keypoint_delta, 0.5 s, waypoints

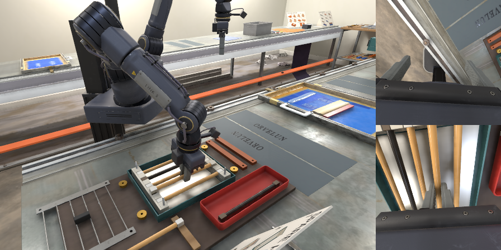R -23 489 566, -10 99 12, 54 16 -83, 11. L 150 213 1111, 0 100 0, -13 0 -99, 110. Base. Camera 544, -1 48 88, 100 3 0

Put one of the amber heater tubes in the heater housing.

R501502504507502488497498504 L500500500499500499499500499 B500500501
